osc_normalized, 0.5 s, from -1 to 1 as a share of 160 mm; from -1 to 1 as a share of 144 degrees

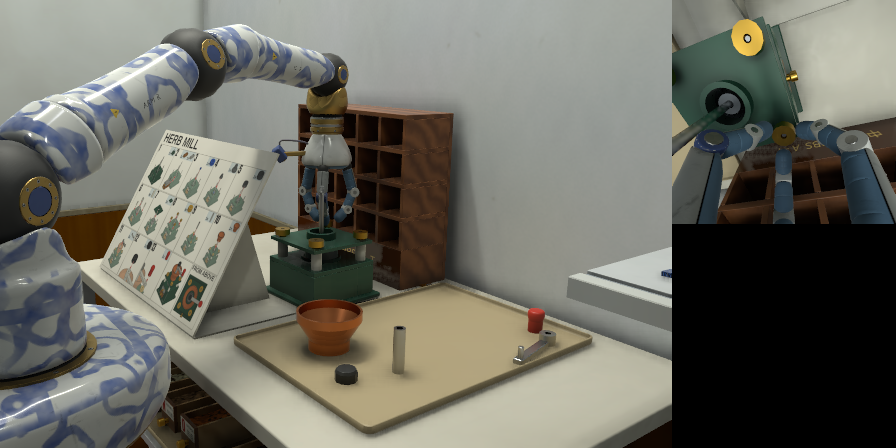R 636 256 949, -2 -3 -100, 70 71 -4, 28, tips 0 -22 146, 19 11 146, -19 11 146. Base. Camera -52 -717 1219, 57 79 -23, 81 -59 1

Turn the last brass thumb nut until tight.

[0.001, -0.003, 0.003, 0.008, 0.013, 0.409, 0.59, 0.000, 0.000, 0.000, 0.000, 0.000, 0.000, 0.000, 0.000, 0.000, 0.000, 0.000, 0.000]
